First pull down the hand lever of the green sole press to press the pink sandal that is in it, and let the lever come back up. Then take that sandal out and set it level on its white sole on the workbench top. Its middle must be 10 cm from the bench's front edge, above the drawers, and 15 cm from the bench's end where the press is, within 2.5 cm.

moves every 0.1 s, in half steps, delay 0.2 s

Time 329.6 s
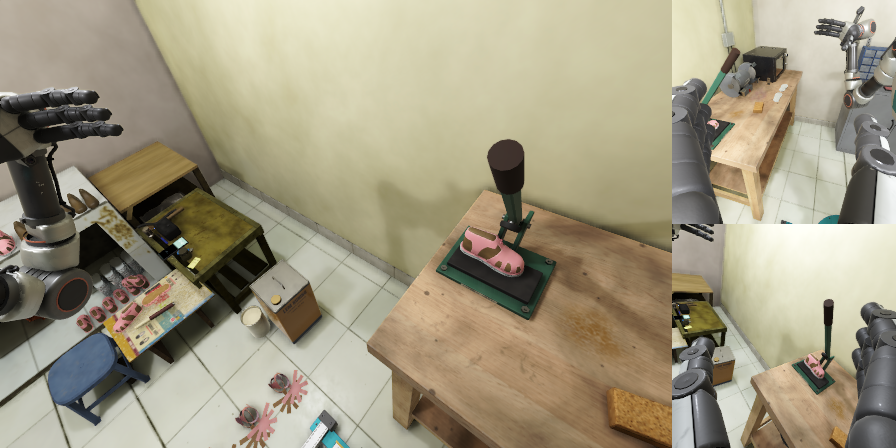C546 R513534224484507598591462518126t500425645i523574647m500574647r477574647e499609172 L413534325589507456455505411126t500576645i523426647m500426647r477426647e344608328

hold
B504500497
B515500488
B529499477
B542499467
B552501461
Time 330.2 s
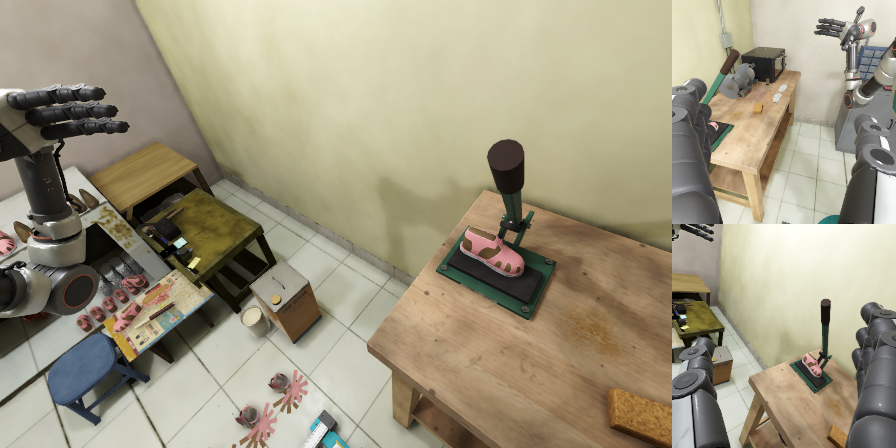C546 R516533223488507599591462514126t500425645i523574647m500574647r477574647e502609172 L419533327588507453452506412126t500576645i523426647m500426647r477426647e352608335

B557503457
B558504456
B554506458
B545507464
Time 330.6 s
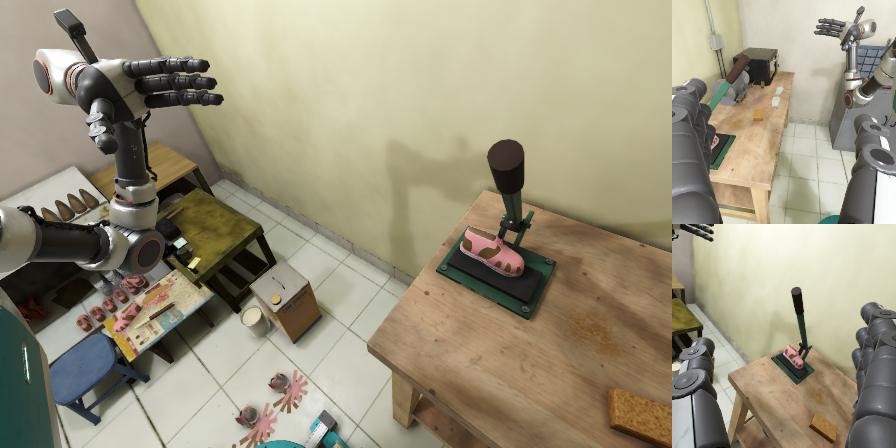C546 R532534227500507600593462502126t500425645i523574647m500574647r477574647e510609178 L450534344581507442441505419126t500576645i523426647m500426647r477426647e383608358

B534506472
B521504483
B508501493
hold
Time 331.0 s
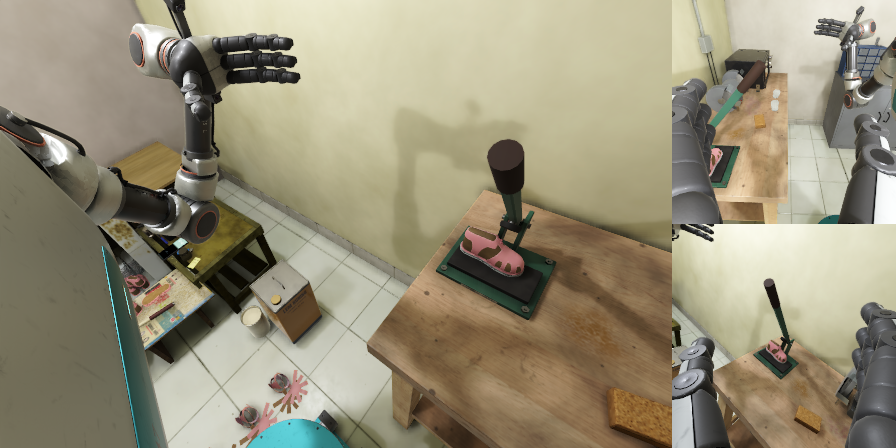C546 R542534229509507599593462494126t500425645i523574647m500574647r477574647e514609182 L470534353575507434434504425126t500576645i523426647m500426647r477426647e404608372

hold
hold
hold
hold
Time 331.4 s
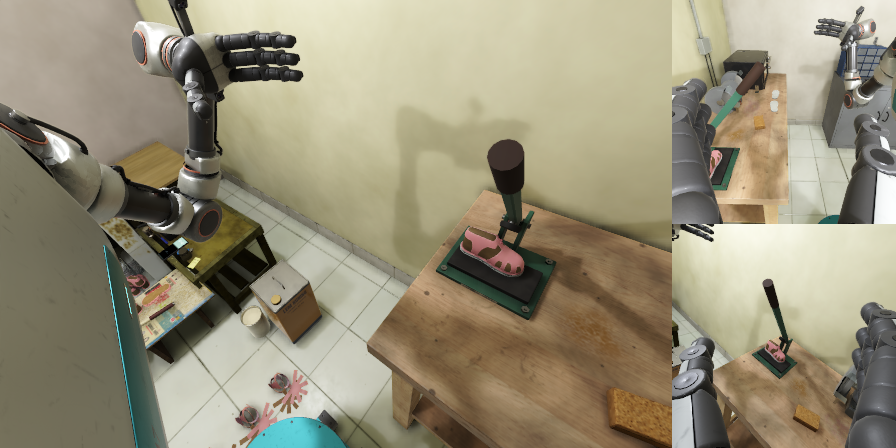C546 R540534227509507599592462494126t500425645i523574647m500574647r477574647e514609181 L469534351575507435434505425126t500576645i523426647m500426647r477426647e404608372

hold
hold
hold
R500504500 L500504500
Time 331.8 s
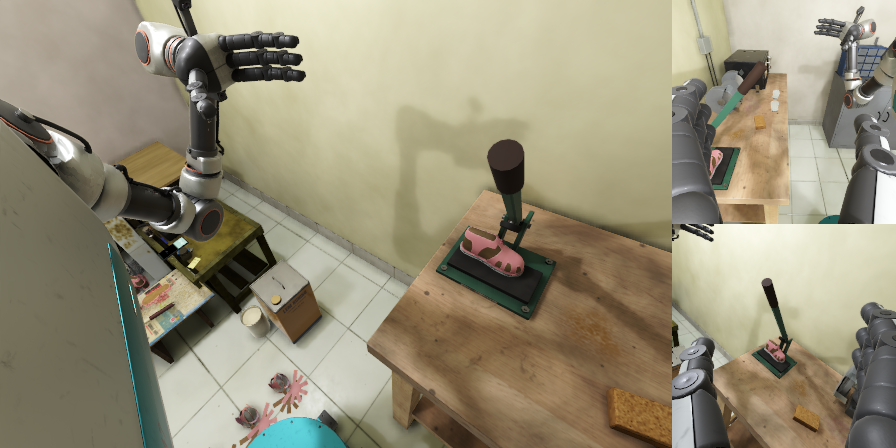C546 R541534228509507599592462494126t500425645i523574647m500574647r477574647e514609181 L470534352575507435434505425126t500576645i523426647m500426647r477426647e404608372

R501516502e500514500 L501516502e500514500
R501528502e502530499 L501528502e501530502
R500540500e500540500 L500540500e500540500
R500550500e494546505 L500550500e496546493
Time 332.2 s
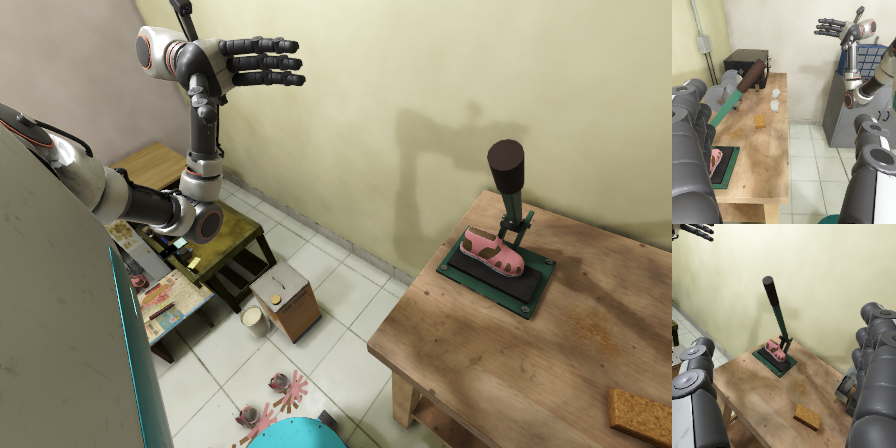C546 R541538228509507599592462494126t500425645i523574647m500574647r477574647e514613182 L469538352575507435434505425126t500576645i523426647m500426647r477426647e404612372

R500548500e494546505 L500548500e496546493
R500542500e498540501 L500542500e499540498
R500538500e502538499 L500538500e501538502
R500538500e502538499 L500538500e501538502
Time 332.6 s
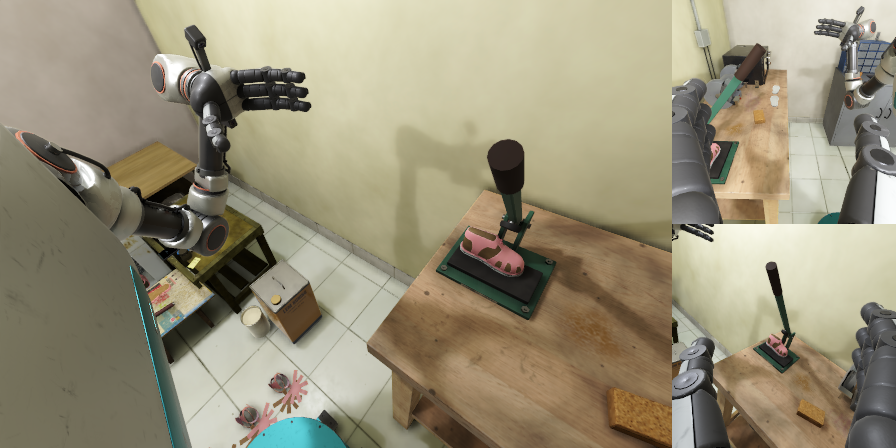C546 R541548228509507599592462494126t500425645i523574647m500574647r477574647e513623183 L469548352575507435434505425126t500576645i523426647m500426647r477426647e403622371

R500538500e502538499 L500538500e500538503
R500540500e500540500 L500540500e498540501
R500540500e500540500 L500540500e500540500
R500540500e500540500 L500540500e500540500
